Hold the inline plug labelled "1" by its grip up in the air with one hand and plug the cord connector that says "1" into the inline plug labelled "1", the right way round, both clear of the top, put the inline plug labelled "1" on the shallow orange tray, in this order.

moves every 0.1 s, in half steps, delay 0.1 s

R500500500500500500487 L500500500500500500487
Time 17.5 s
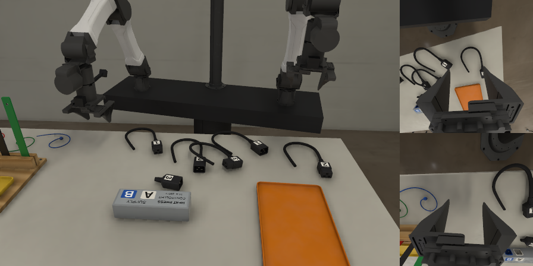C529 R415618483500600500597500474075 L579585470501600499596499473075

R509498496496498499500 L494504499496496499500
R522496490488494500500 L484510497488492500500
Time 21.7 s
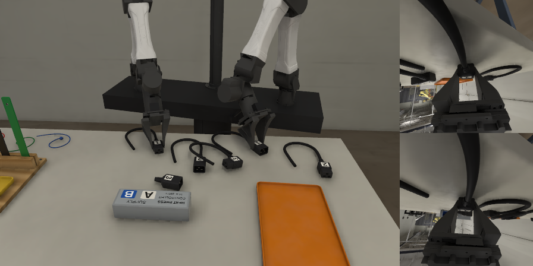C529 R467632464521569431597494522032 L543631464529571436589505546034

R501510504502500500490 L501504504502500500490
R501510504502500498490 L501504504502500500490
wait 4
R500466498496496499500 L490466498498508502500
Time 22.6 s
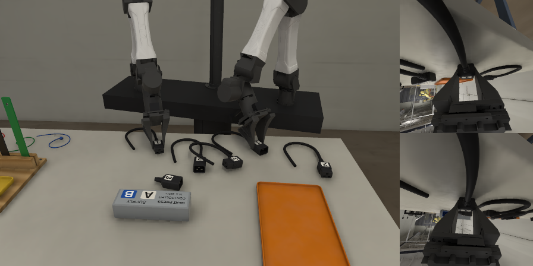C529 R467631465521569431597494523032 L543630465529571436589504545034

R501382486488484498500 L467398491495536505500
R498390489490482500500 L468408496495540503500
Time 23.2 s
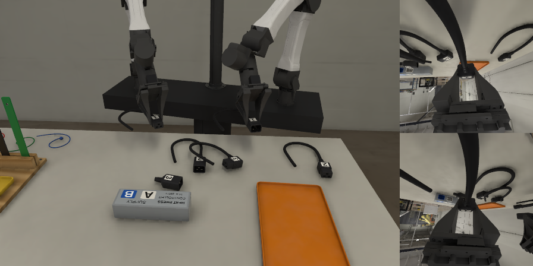C529 R467609467531568434592495538032 L538608464505569428599504511034

R500460502492484500500 L468472498496540501500
R499476506494482501500 L468480498496540501500
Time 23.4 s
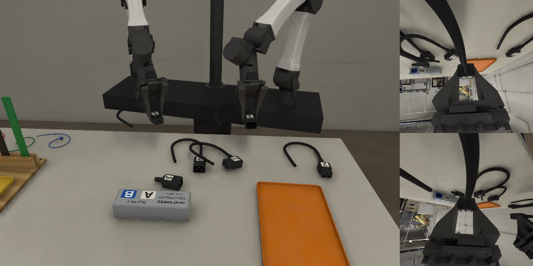C529 R466606468535569436590495544032 L535605464496569428600503498034

R498486508496482501500 L470486498495538503500
R499484504496482501500 L469492500496538501500
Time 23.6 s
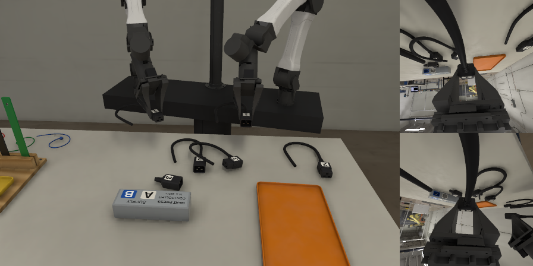C529 R466605469538569438587496549032 L532604464487569429599502484034

R500478500492482500500 L469496502496538499500
R500476500492482500500 L465494499498540502500
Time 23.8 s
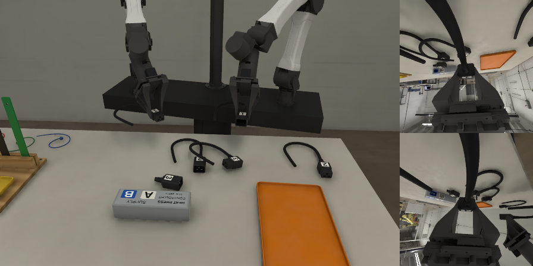C529 R466606470541569441584496554032 L529603464478569431596502471034

R502478500492482498500 L464494495498540500500
R502488500496482499500 L464496495498538500500
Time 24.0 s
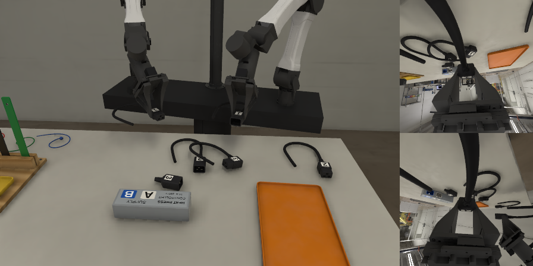C529 R466605471545569443581497559032 L526603464469568434591501458034

R502494500498482502500 L462494495496538499500
R504494499498482502500 L462486495496540501500
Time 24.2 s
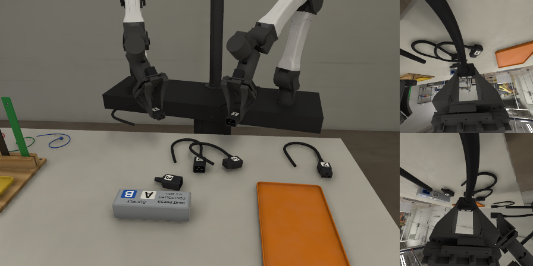C529 R466605472548569446577496563032 L524604465462569439584500446034

R504496499498482500500 L461482492493540503500
R504496501498482500500 L460484494493538503500
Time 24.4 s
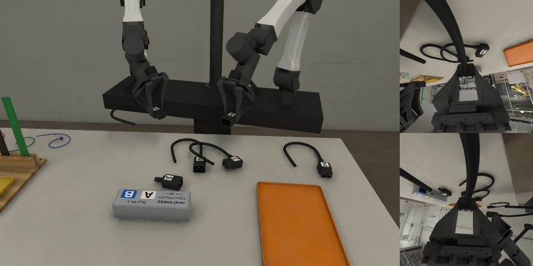C529 R467605473551569448573497568032 L521604465455570445576499436034

R506496501498482502500 L462488496496538501500
R512496500498480502500 L464490499498540502500
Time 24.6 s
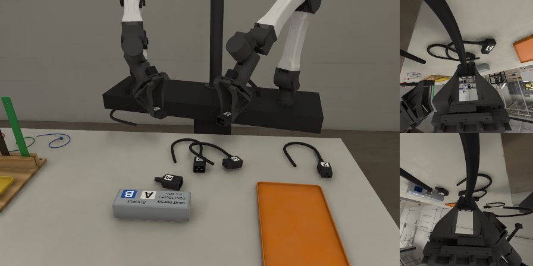C529 R467605474553569452569497572032 L518604465448569450567498426034

R516494499498480500500 L465490501498540500500
R516494499498480500500 L465492503498540500500
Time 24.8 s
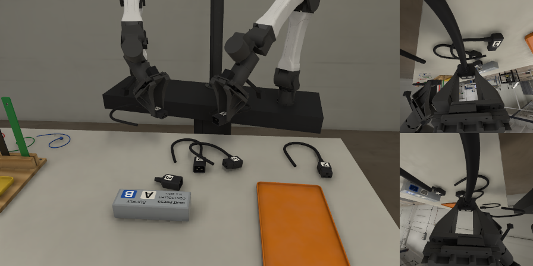C529 R468606475556570455565497576032 L515604466442569458557497418034

R516492499496480499500 L465494501498540500500
R516492499496480501500 L467494502498538500500
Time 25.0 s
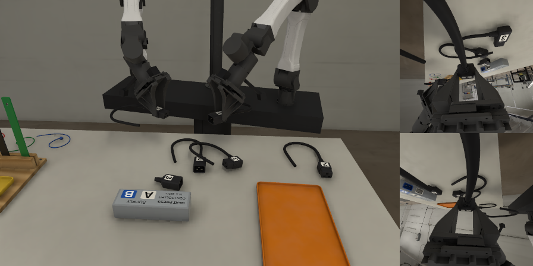C529 R469606475558570459560497580032 L512603467437570466545497411034

R519494498498480502500 L467494502498538500500
R523494496498480500500 L466494505498540500500
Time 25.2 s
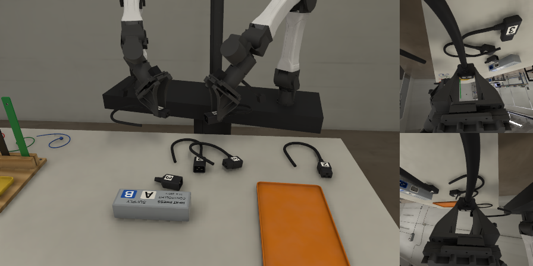C529 R470606476560570462555498583032 L509604467433570474532496405034

R525494497498480500500 L463494511498542500500
R525494497498480500500 L465494511498542500500
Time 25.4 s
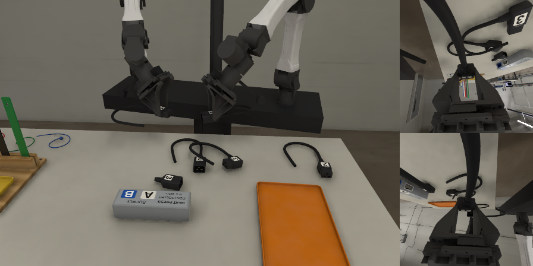C529 R472606476562571466550498587032 L506604468431570483519495402034

R526494493498480500500 L465496509498540500500
R528494491496482499500 L463496511498540500500
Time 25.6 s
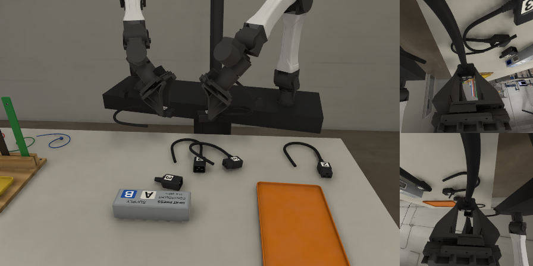C529 R474606477564571470545498589032 L503604469430571492505495400034

R530494492496482499500 L463496513498540500500
R528494491498482498500 L467494512500536500500
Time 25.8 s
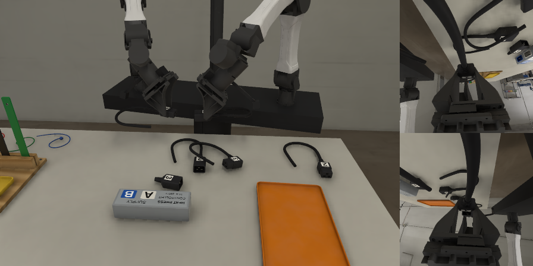C529 R476606476565571473540498592032 L500604470430571501493494400034

R524494491498486498500 L474496509500528500500
R520494492498490500500 L480496508500520500500
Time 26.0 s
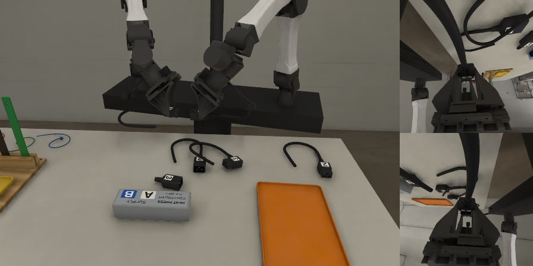C529 R478606476567571477535498594032 L497604471431572509480494402034

R515494495498492500500 L486496507500514500500
hold
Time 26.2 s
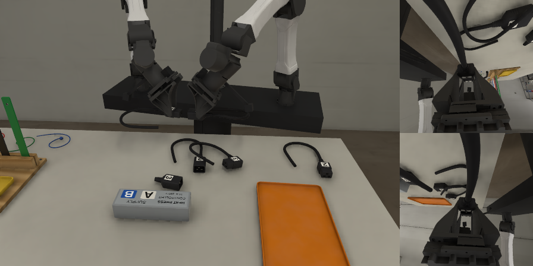C529 R480606476567571479532498595032 L496604472432572514474494404034

hold
L492496500502504502500
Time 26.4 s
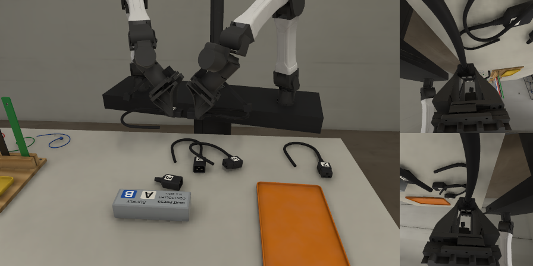C529 R480606476567571480531498595032 L495604472433572515472494404034

hold
hold
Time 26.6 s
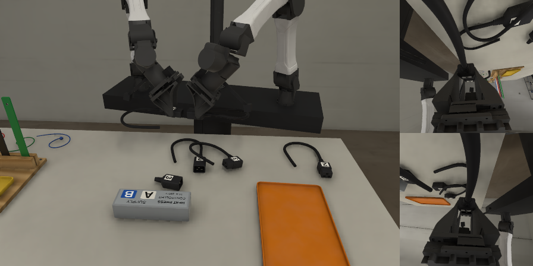C529 R480606476567571480531498595032 L495604472433572516471494404034

hold
R512490492497496495500 L493490496499500506500
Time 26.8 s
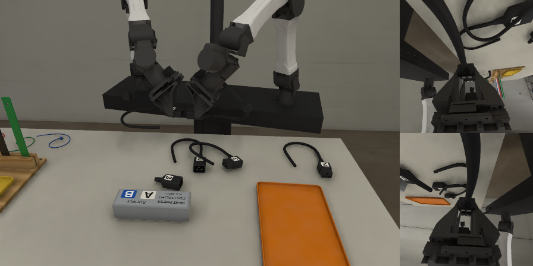C529 R480606476567571480531498595032 L495604472433572516471494405034

R516484491495496493500 L489486494498500508500
R518484493493496493500 L489486496500500508500
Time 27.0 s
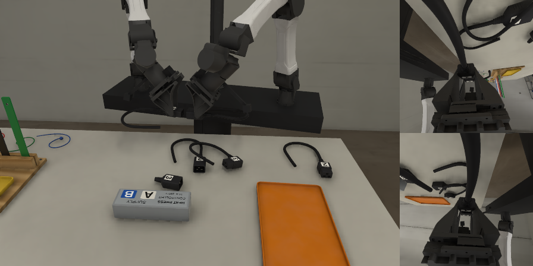C529 R481605475568570480530498595032 L495604471432572515471493404034

R516486493495496493500 L490488498
R513488495495498493500 L492488498501500506500
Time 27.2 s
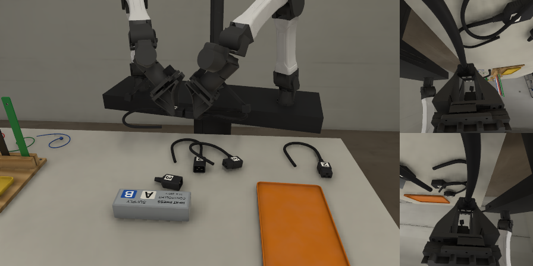C529 R482604475569569480529498596032 L494603471431571516471494404034

L493486496
L493488496
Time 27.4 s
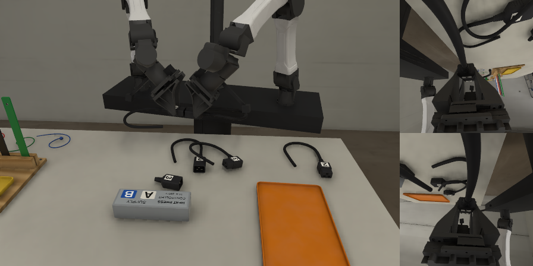C529 R483604475570568480529498596032 L494603471431570516471494404034

R506492499 L493488496499500506500
hold
hold
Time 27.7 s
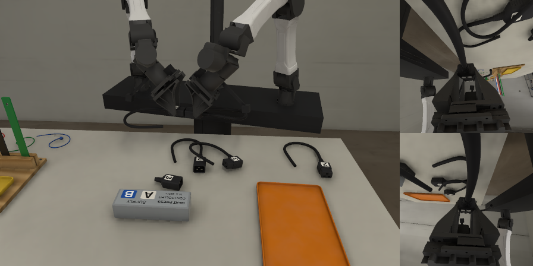C529 R483604475571568479529498596032 L494603471431570516471493404034

hold
R504492499 L493488495
R502492498498500500500 L493486493499500506500
L491484492498500508500
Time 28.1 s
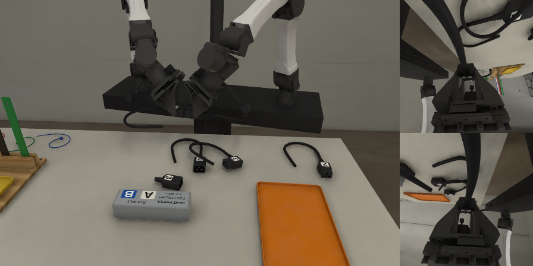C529 R483604475570568479529498596032 L494603471430570516471493404034

R502492500
hold
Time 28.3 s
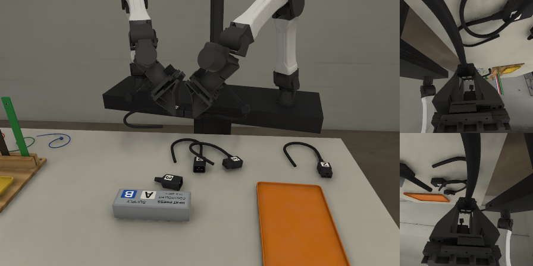C529 R483604475570568480529498596032 L494603471430569516471493404034

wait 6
R505492497 L492488498
R507490495 L491488502499500504500
R509490496496500497500
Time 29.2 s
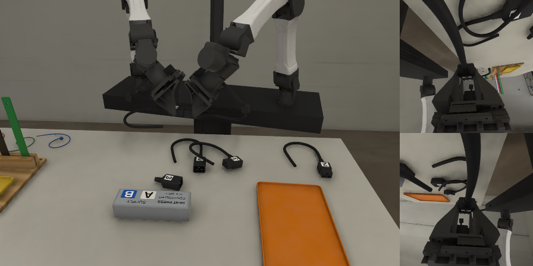C529 R483604475570568480529498596032 L493602471430569516471493405034

R511488494 L489488502
R516486493495498495500 L485484503499502506500
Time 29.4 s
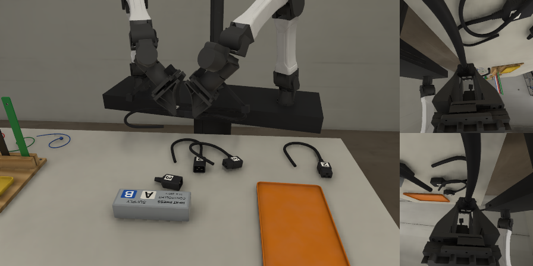C529 R483604475571568480529498596032 L493603471430569516471493404034

R517484495495496495500 L481482502498504508500
R517484495 L482480500
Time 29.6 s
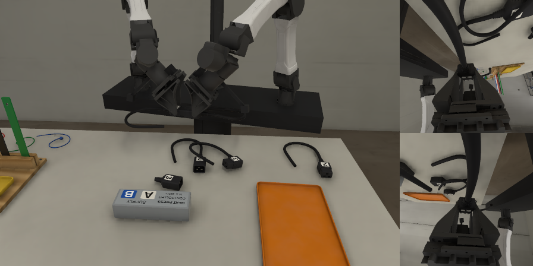C529 R484604475571568480529498596032 L493602472430569517471493405034

R515484495495496495500
hold
L482482498496502509500
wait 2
R531472490490492488500 L464468505496508518500
R548458485484486480500 L446452514496514528500
R569444483479480471500 L428436522495522538500
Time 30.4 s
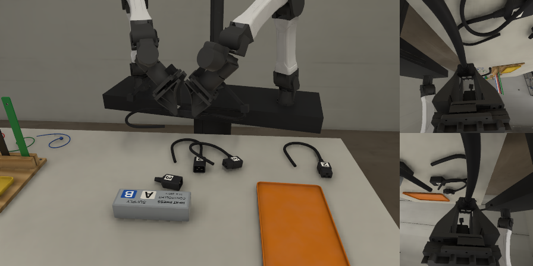C529 R484603475571567480529498596032 L492602472429569517471493405034

R585430482475474464500 L412420531495528546500
R597420483471468462500 L400410539494532552500
R603414484468466457500 L395402546493536556500
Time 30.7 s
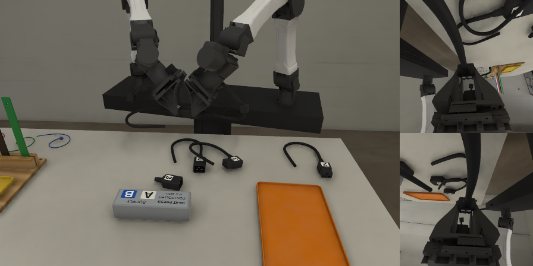C529 R485603475572566479529498596032 L492602472429568517471493405034

R603412484 L395402544
R597418485469468461500 L404408542494534552500
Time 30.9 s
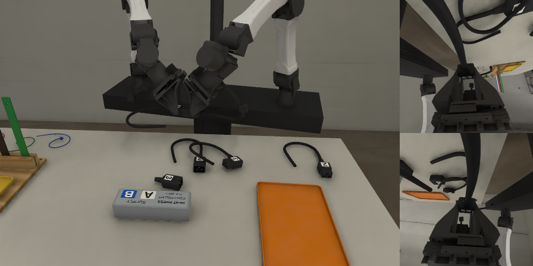C529 R485603475573566480528498596032 L491601472428567517470492405034

R578434487476474469500 L420426533496526542500
R557452489482482478500 L441446521496518530500
R536468491489490485500 L463464513498512518500
R522480494493494493500 L481480504498504510500
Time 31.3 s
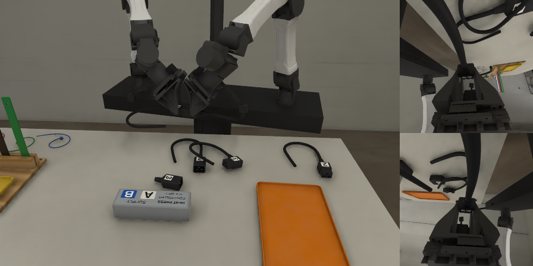C529 R485603475572566480529498596032 L491602472428568517470493405034

R518482493493496495500 L484482501498504510500
R518482493 L482482500498504510500
hold
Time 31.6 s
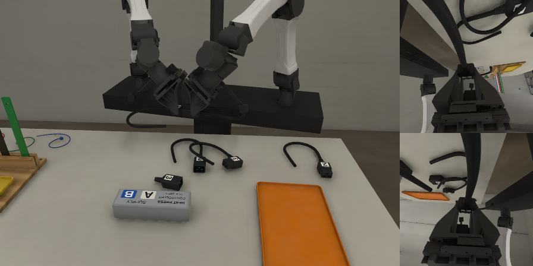C529 R485603475572567480529498596032 L492602472429568517470493405034

hold
R509482496491498484508 L490482498502502519508
R503482496489498473500 L496484497506502530500
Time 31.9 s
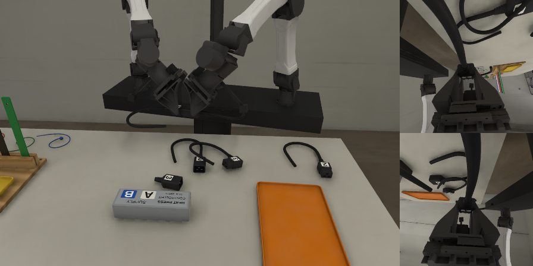C529 R485603475572566480529498596032 L492602472429568517471493405034

R504482501488496467500 L495482503507502536500
R506478499487496465508 L495476503507502538508
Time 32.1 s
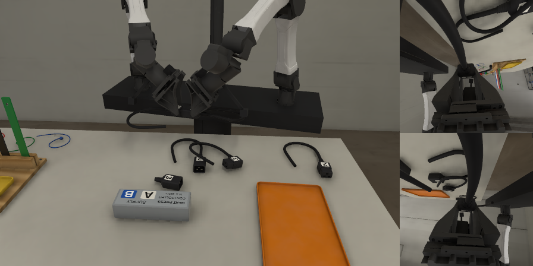C529 R484604475577560479529497596033 L492603472423561519471494404035

R505476497485496464500 L494472501506502540500
R506476499484496466500 L496474501507504538500
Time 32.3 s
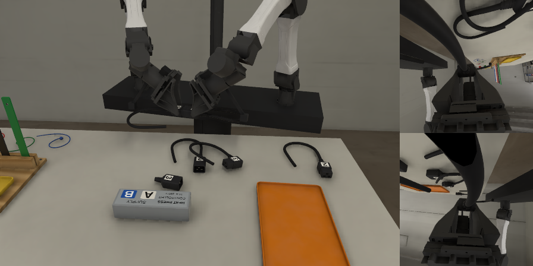C529 R484603475583551477528497596033 L492602472417553520472493404035

R506478499489496475500 L495476503505504527500
hold
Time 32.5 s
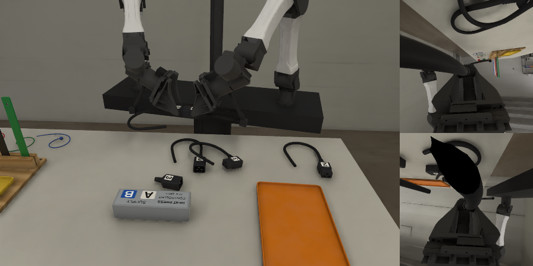C529 R484603475587543476528497596033 L492602472413544522472493404034

hold
R508478500
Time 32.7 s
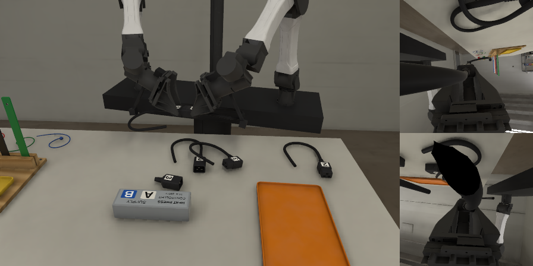C529 R484603475588542476528497596033 L492601472412542522472493404035

R510480500493496495490 L495484505498504508490
R515492507496494497500 L491494513499506504500
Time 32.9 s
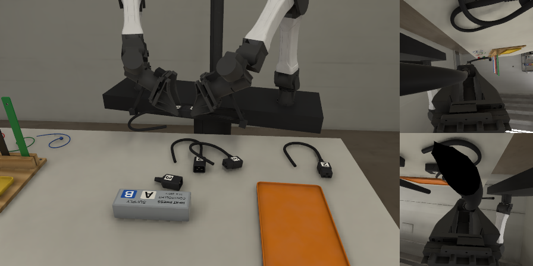C529 R484603475588542476528497596032 L492601472412542522472493404035

R526502513498490498500 L485500522500510502500
R542488513493484493500 L471486531496516509500
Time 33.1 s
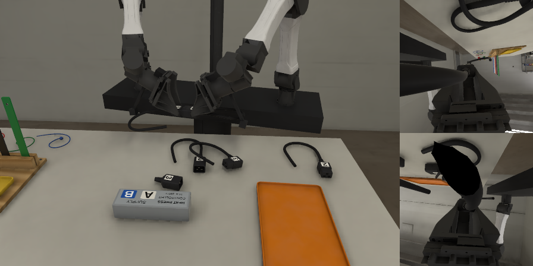C529 R485604476588542477527497596032 L492602473412543523472493404034

R557468509487476485500 L454464538496524522500
R575450511478468477500 L437444549492532531500
